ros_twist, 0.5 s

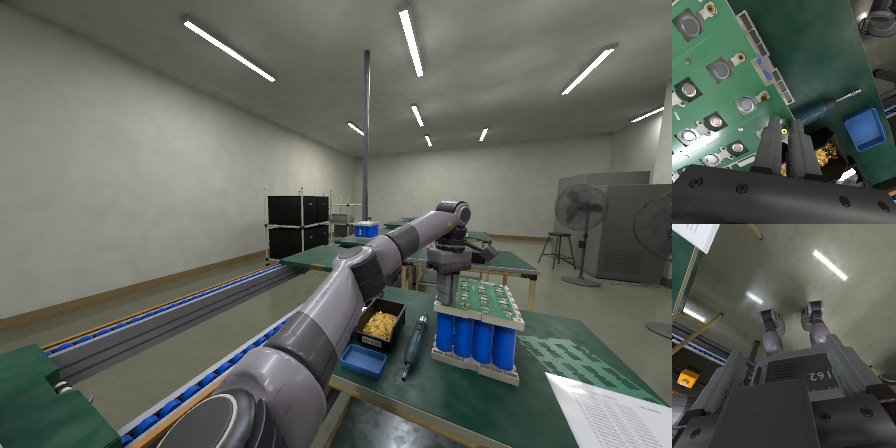R 341 20 359, 0 0 -100, 0 -100 0, 94. L 509 518 166, -1 1 -100, -100 -6 1, 12. Camera 86 88 407, 30 95 -11, 95 -30 0

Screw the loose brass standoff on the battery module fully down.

right_twist: {linear: {x: 0.000, y: 0.000, z: 0.000}, angular: {x: 0.00, y: 0.00, z: 0.00}}
right_gripper: {position: 0.094}
left_twist: {linear: {x: 0.000, y: -0.001, z: 0.001}, angular: {x: 0.02, y: 0.00, z: 2.02}}
left_gripper: {position: 0.012}
